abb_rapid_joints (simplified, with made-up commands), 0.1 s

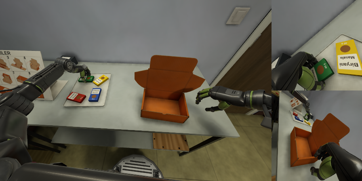R joints 49 97 -52 128 114 -37 -29, 372 -275 970, 15 18 -97, 63 74 23, 32, tips 15 23 124, 21 71 126, 4 70 125, -12 71 121, -27 73 109. L joints 64 52 -62 60 68 -51 8, 632 442 841, 0 0 -100, -100 -2 0, 54, tips 16 -11 124, 21 -80 125, 4 -79 125, -13 -78 122, -28 -90 109. Torso joints 382. Base. Head 6 49. Camera 100 8 1348, 66 7 -75, 10 -99 0
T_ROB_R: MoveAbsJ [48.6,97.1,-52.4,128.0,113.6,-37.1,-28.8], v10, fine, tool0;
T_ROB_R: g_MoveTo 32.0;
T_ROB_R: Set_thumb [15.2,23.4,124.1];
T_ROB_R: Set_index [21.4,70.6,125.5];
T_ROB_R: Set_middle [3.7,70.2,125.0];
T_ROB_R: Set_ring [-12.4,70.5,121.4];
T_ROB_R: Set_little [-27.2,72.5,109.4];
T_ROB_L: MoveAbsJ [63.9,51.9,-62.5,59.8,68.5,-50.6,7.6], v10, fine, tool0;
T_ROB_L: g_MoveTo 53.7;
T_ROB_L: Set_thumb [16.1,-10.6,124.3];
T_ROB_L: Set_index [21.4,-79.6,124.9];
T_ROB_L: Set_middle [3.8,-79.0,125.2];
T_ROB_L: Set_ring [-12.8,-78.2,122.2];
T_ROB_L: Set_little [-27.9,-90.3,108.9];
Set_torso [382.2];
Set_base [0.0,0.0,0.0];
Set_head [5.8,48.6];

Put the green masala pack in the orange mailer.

T_ROB_R: MoveAbsJ [48.6,97.2,-52.5,128.0,113.6,-37.1,-28.9], v10, fine, tool0;
T_ROB_R: g_MoveTo 32.4;
T_ROB_R: Set_thumb [14.5,23.1,124.1];
T_ROB_R: Set_index [21.4,70.7,125.5];
T_ROB_R: Set_ring [-12.4,70.3,121.4];
T_ROB_L: MoveAbsJ [65.1,52.7,-62.0,61.6,68.5,-52.8,7.8], v80, fine, tool0;
T_ROB_L: g_MoveTo 38.9;
T_ROB_L: Set_thumb [15.4,-18.8,123.6];
T_ROB_L: Set_index [21.4,-75.3,124.8];
T_ROB_L: Set_middle [3.9,-75.5,124.9];
T_ROB_L: Set_ring [-12.6,-76.5,122.0];
T_ROB_L: Set_little [-27.9,-90.4,109.0];
Set_base [0.0,-0.1,0.0];
